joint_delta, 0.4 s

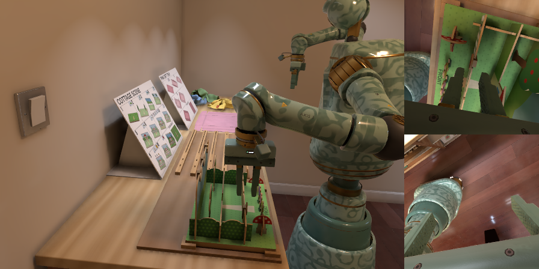R joints 30 122 -19 138 -91 88 -173, 283 -384 231, -1 0 -100, 0 -100 0, 110. L joints 139 115 -121 104 122 -128 -34, 272 598 116, -2 -1 -100, 96 29 -2, 23. Torso joints 318. Base. Camera 143 1210 461, 35 -88 -32, -92 -39 3

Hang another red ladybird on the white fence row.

R498499500500499499501500 L465454506626556508662500 B500500500
